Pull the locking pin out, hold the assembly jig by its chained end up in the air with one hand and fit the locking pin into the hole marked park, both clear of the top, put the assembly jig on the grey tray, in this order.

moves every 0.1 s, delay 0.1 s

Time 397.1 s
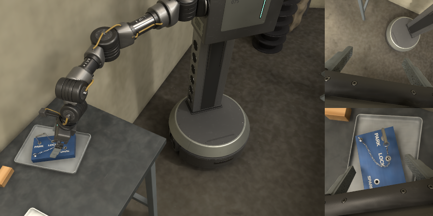C551 R395750411447585492487501599110e448682474 L639697429457589517536500593110e671633488

R520461492
R518468492e509476491
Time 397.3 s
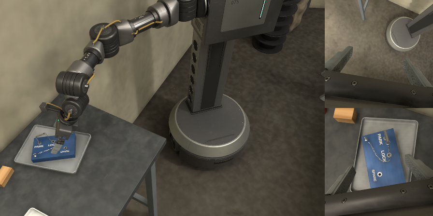C551 R399742410447585492487501599110e448678474 L638697429457589517536499593110e671633488

R514474495e509471492
R511478496e509471492
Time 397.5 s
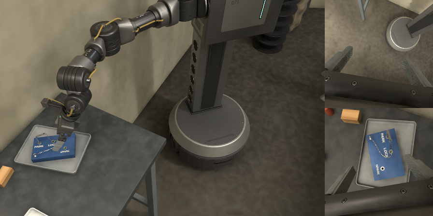C551 R403735409447585492487501599110e450675472 L639697429457589517536500593110e671633488

R507484499e506482496
Re504489497
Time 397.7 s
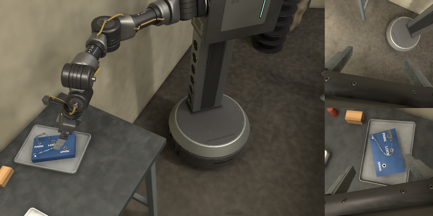C551 R405731408447584492487501599110e451669471 L639697429457589517536499593110e671633488

R501497500
R500500500
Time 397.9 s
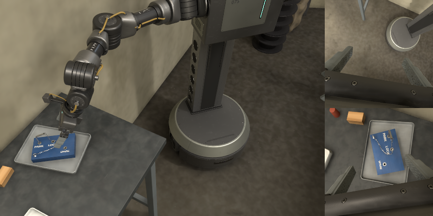C551 R406729407447585493487501599110e452666471 L639697429457589517536500593110e671633488

hold
hold
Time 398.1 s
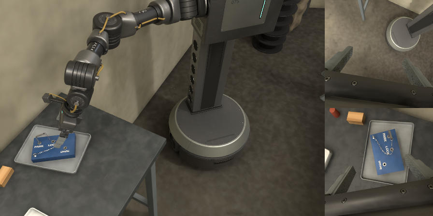C551 R406729407447585493487501599110e452666471 L638697429457589517536500593110e671633488

hold
hold
